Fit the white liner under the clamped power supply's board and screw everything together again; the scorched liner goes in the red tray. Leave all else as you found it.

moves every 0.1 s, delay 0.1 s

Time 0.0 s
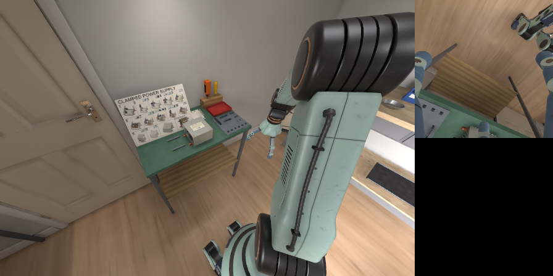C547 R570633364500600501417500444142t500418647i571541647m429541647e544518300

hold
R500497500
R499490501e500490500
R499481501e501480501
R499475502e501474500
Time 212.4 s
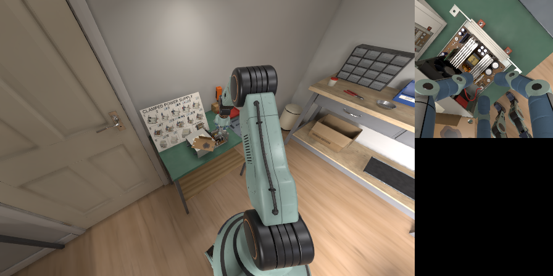C547 R522660418497597522573517434033t500475646i521512646m479512646e528544337

hold
R500500501
hold
B503496500
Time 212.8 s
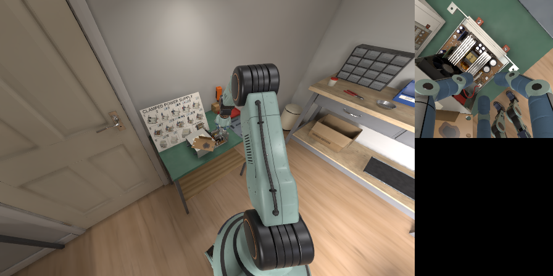C547 R522659418497598522573517434033t500475646i521512646m479512646e528544337

B508492500
B512487500
B516482500
B520478501
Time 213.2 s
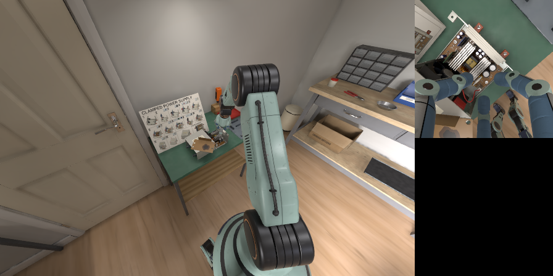C547 R522659418497597522573517434033t500475646i521512646m479512646e528544337

B524475501
B527471501
B529468500
B531466500
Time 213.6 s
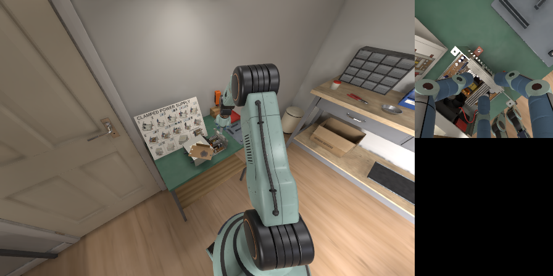C547 R522659418497597522573517434033t500475646i521512646m479512646e528544337

B532465501
B533464501
B535462501
B534463501
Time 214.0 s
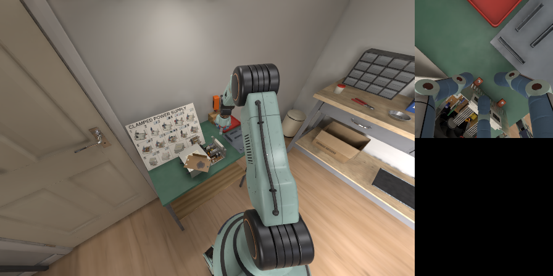C547 R522659418497598522573517434033t500475646i521512646m479512646e528544337

B533464501
B532466501
B529468500
B527470500
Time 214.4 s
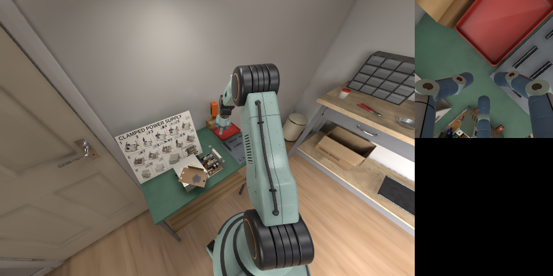C547 R522659418497598522573517434033t500475646i521512646m479512646e528544336

B524474501
B521478501
B516482500
B512486500
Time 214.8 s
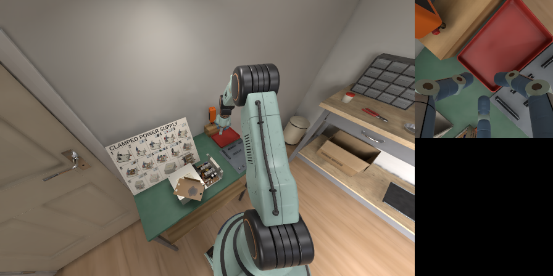C547 R522659418497598522573517434033t500475646i521512646m479512646e528544336

B508491500
B504496500
hold
hold
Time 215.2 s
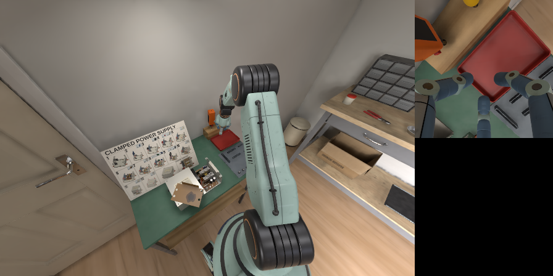C547 R522659418497598522573517434033t500475646i521512646m479512646e528544336

hold
hold
R494499489499493498500t500502500i498499500m501499500
R488498476499485496500t500505500i496498500m504498500
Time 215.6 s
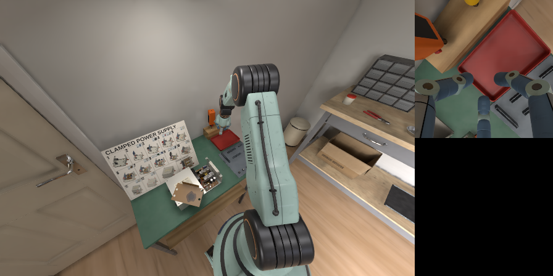C547 R522659418497598522573517434033t500475646i521512646m479512646e528544337

R483497465498478495500i496498500
R480497458498473495500t500505500i496498500m504498500
R478496455497471495500t500503499i496498499m503498499
R478496455497471495500t500512495i485491492m515491493
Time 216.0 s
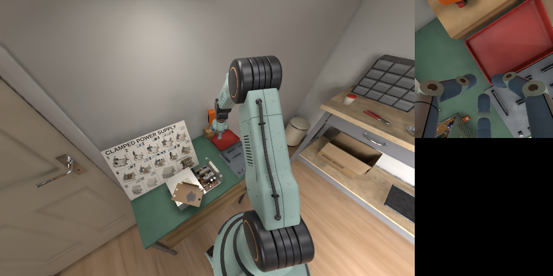C547 R515658404498598519591510460024t500480646i518510647m482510646e524537330

R478496455497471495500t500504499i495497498m505497498
R478496455497471495500t500510496i488493493m512493493
R478496454496470495500t500494503i507504504m493504504
R477497454496470496500
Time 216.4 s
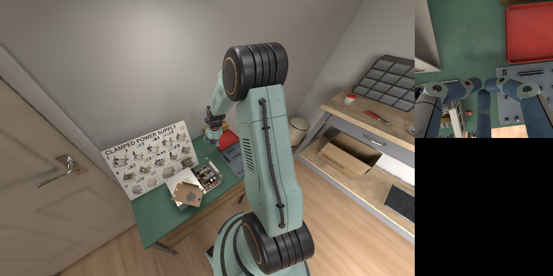C547 R505656384498599515600501502004t500488644i508504642m492505642e520529320

R478497455496471497500
R478496455496471497500
R478496456496471497500
R477496455496470497500
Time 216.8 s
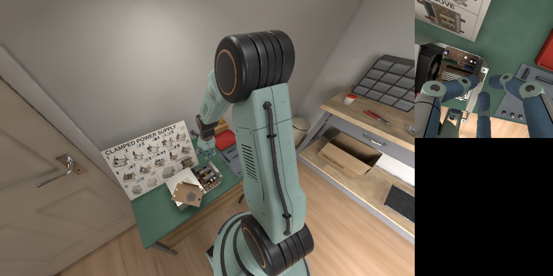C547 R495655364499600510589496546019t500483646i515508646m485509646e516523310

R477496454496470498500
R477496455496471499500
R478497456496471499500
R479497458496472499500
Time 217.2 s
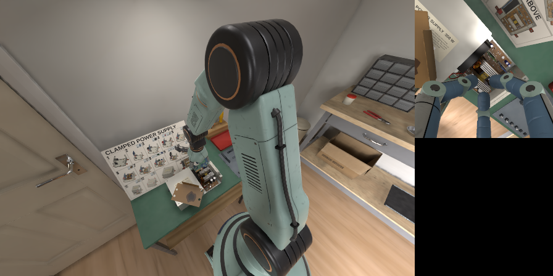C547 R485653344500600505559496580019t500482646i515508646m485509646e512519300

R481497464497476500500
R486498471497482500500
R492499484498490500500
hold
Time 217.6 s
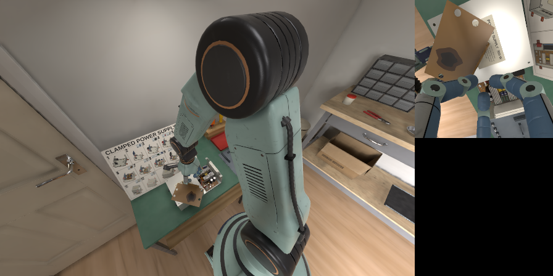C547 R477652328500600501527499596019t500482646i515508646m485509646e510517293

hold
R500500500
R499502500
R499512500
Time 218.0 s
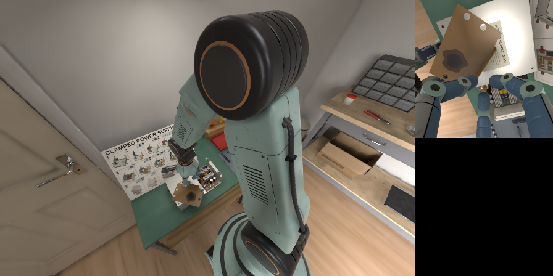C547 R477652326500600500524500597019t500482646i515508646m485509646e510517293

R498523500499501500500
R499527500
R500524500500501501500
R500514500
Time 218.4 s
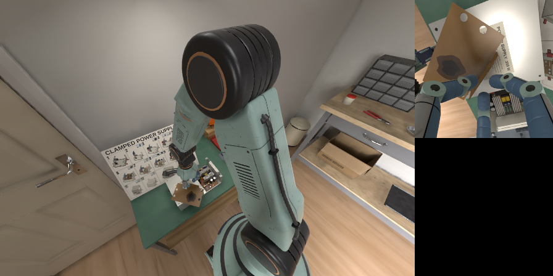C547 R476660326501600499525501597019t500482646i515508646m485509646e504521298

hold
hold
hold
Rt500505500i496498500m504498500
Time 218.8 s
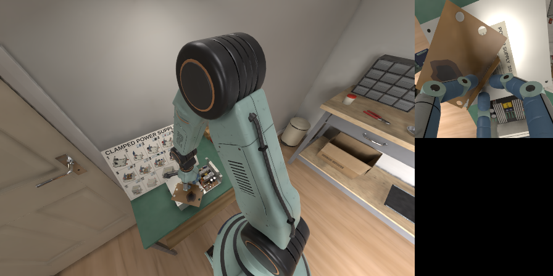C547 R476664326500600499526501597019t500482646i515508646m485509646e502523301

hold
Rt500505500m504498500
Rt500505500i496498500m504497500
Rt500505500i496498500m504497500
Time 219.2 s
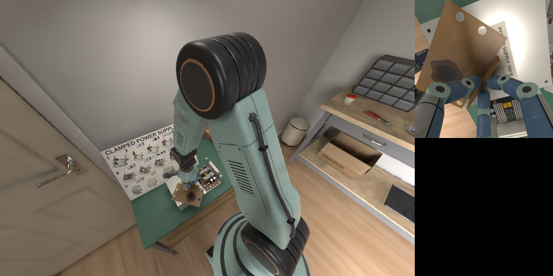C547 R476664326500600499526501597010t500488647i512507646m488507647e502523301

Rt500505500i496498500m504497500
Rt500501500i496498500m505497500
Ri496497500m500500499
Rt500499499i495497500
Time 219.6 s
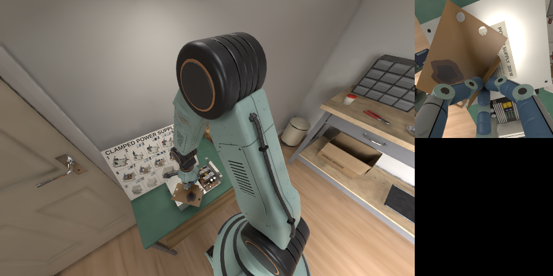C547 R476664326500600499526501597003t500490647i508505647m492505648e502523301

Rt500506497i496497497m506496496
Rt500512494i489493491m514492492
Rt500518491i483489486m521488487
Rt500517491i481488486m520488487
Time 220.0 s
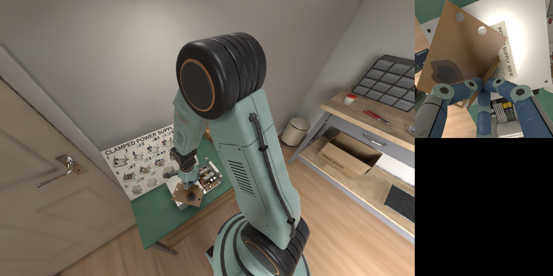C547 R476664326500600499526501597000t500492646i506504646m494504646e502523301

Rm519488487
hold
Ri482489486
hold
R500499500
R500492500
R500485500
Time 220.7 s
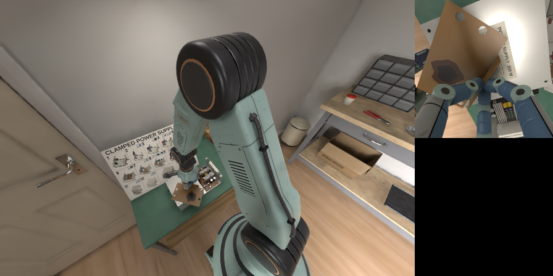C547 R476663326500600499526501597000t500492646i506504646m495504646e503523301

R500481500
R500481500
R500487500
R500496500499500500500
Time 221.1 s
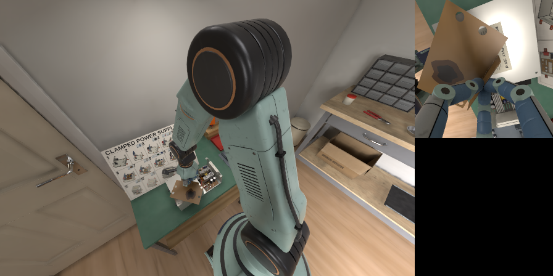C547 R476656326499600500525500597000t500492646i506504646m495504646e507519296

hold
hold
hold
hold
hold
